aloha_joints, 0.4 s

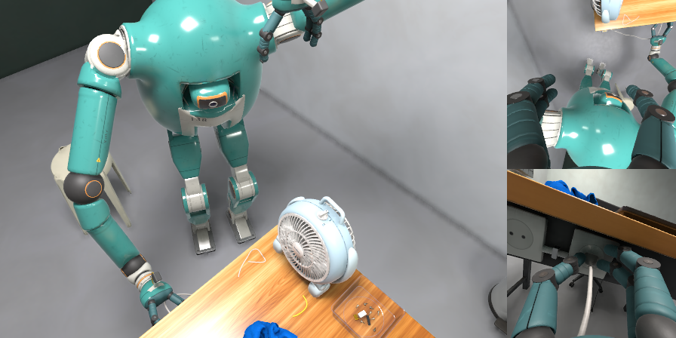R joints 68 40 -116 53 -74 -73 -117, 607 -231 621, 91 42 6, 37 -85 37, 20, tips 0 -17 147, 12 26 147, -12 15 144. L joints 157 73 -77 109 -38 108 5, 314 145 1191, -5 -1 -100, 26 -96 -1, 104, tips 0 62 146, 12 -60 147, -12 -60 147. Torso joints 395. Camera 954 -140 1624, -61 20 -77, 31 95 0
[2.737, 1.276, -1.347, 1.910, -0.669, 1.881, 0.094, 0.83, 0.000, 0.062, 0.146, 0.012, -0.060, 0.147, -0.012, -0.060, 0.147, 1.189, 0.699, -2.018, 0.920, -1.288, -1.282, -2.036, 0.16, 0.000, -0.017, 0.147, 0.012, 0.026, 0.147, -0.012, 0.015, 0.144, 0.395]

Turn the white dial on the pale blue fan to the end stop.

[2.601, 1.277, -1.479, 1.857, -0.792, 1.767, 0.309, 0.62, 0.000, 0.051, 0.146, 0.012, -0.042, 0.147, -0.012, -0.042, 0.147, 1.265, 0.865, -2.066, 1.228, -1.237, -1.199, -1.966, 0.34, 0.000, -0.030, 0.146, 0.012, 0.032, 0.147, -0.012, 0.027, 0.146, 0.396]
